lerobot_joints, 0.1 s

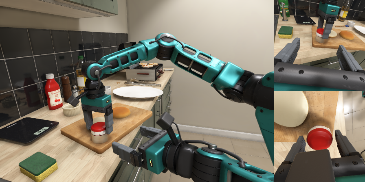R joints -45 131 27 74 -55 76 -34, 498 -439 73, 0 0 -100, -63 78 0, 78. L joints 93 3 -105 92 -15 -19 -69, 451 -255 116, 34 -93 -14, -94 -34 0, 94. Torso joints 150. Camera 601 97 374, -42 -86 -30, -89 45 -4
{"right_j1.pos": -45.0, "right_j2.pos": 131.4, "right_j3.pos": 27.2, "right_j4.pos": 74.0, "right_j5.pos": -55.1, "right_j6.pos": 75.8, "right_j7.pos": -33.9, "right_grip.pos": 83, "left_j1.pos": 92.9, "left_j2.pos": 3.1, "left_j3.pos": -104.6, "left_j4.pos": 92.4, "left_j5.pos": -15.1, "left_j6.pos": -19.3, "left_j7.pos": -69.0, "left_grip.pos": 99, "t1.pos": 149.9}

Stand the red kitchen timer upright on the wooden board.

{"right_j1.pos": -44.0, "right_j2.pos": 131.6, "right_j3.pos": 27.2, "right_j4.pos": 73.9, "right_j5.pos": -54.8, "right_j6.pos": 76.9, "right_j7.pos": -33.9, "right_grip.pos": 100, "left_j1.pos": 92.9, "left_j2.pos": 3.1, "left_j3.pos": -104.6, "left_j4.pos": 92.5, "left_j5.pos": -15.1, "left_j6.pos": -19.4, "left_j7.pos": -69.0, "left_grip.pos": 99, "t1.pos": 149.9}
